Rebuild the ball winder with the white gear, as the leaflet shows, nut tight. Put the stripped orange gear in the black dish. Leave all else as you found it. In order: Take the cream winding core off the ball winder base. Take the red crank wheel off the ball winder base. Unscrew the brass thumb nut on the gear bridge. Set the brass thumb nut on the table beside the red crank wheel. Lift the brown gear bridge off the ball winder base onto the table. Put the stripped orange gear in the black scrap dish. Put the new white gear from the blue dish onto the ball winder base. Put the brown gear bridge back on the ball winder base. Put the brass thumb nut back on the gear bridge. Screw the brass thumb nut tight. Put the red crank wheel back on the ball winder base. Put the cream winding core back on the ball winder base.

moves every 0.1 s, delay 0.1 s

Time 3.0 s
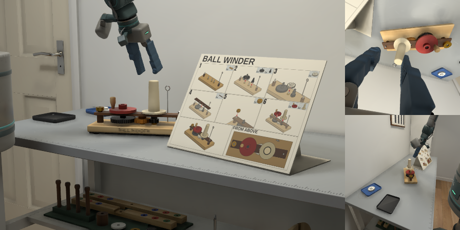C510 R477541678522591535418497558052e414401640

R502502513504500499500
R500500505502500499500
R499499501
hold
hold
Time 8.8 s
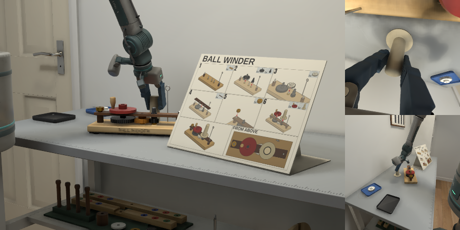C510 R479575719514591540409496541033e428434668

hold
R499499499500500500519
hold
hold
R498499499
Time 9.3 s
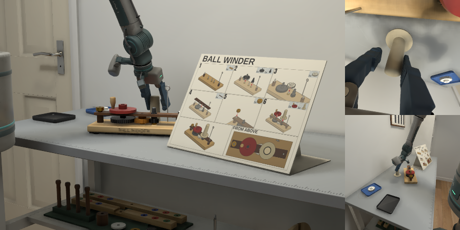C510 R480575719513591540409495541052e429435667

R496493497
R493483493
R491471488500501500500
R490463484499502501500
R488466483498508504496
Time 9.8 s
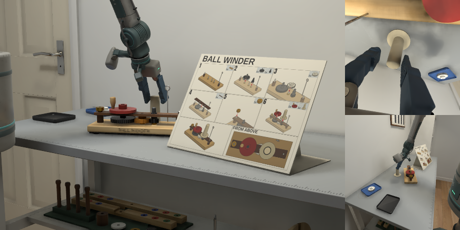C510 R477565714514591540410495543052e425424664

R486477483497518509500
R486486483495525513493
R486491484494528513500
R486493484493529513500
R485495484493530512500
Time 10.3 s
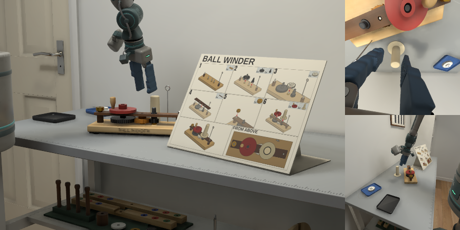C510 R470557706509596526439485578045e419415662

R485496483492533511500
R484497483491535510500
R483497482490536509497
R482499481490536508497
R483499482491529505500
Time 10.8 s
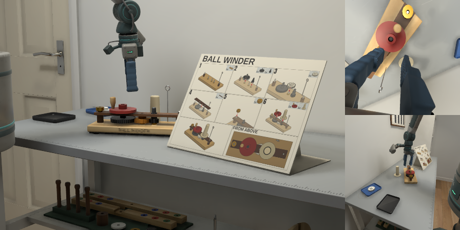C510 R462556696502600506501494600042e416413663

R486499485494520503500
R490499490497511502500
R494499495498505501500
R497499498
hold
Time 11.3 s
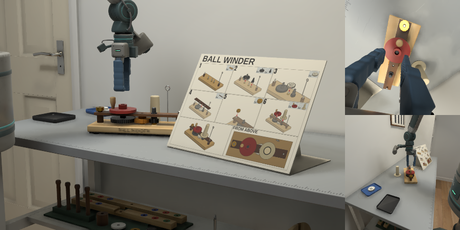C510 R458556692499600499521501598042e415412663

hold
R499510499
R499521498500501499500
R499526498
R499522499
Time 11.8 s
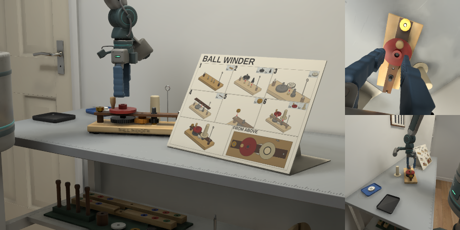C510 R458564691499600499522501598042e418417665

R498516499
R498509499
R498505499
R498504498500500500497
R499502498
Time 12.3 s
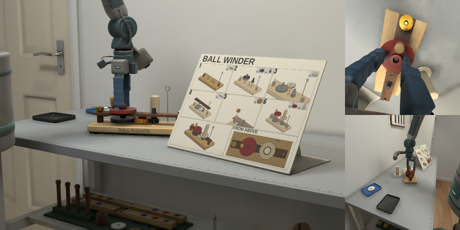C510 R458570690499600499522501598042e420421667

R499500498
hold
hold
hold
R499498500500500500478
hold
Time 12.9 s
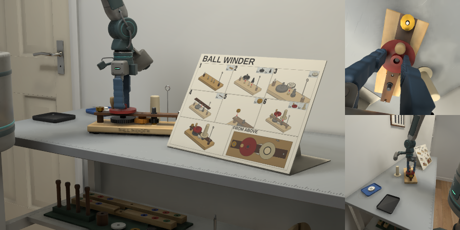C510 R458570690499600499522501598034e421421666

hold
hold
R499495499
R499488499
R498484500
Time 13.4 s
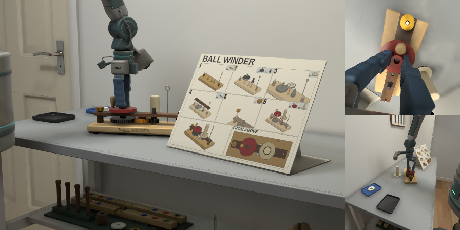C510 R458568690499600499522501598027e420420666

R498483500
R499487500
R499493500
hold
hold
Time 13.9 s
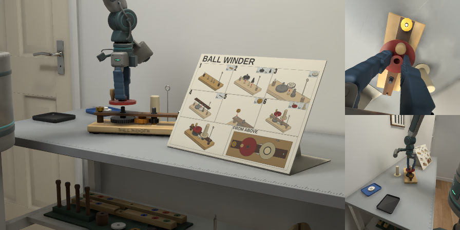C510 R458564690499600499522501598027e418416665

hold
R494495511
R489492524
R483494541
R479501551501500500500
R478512556
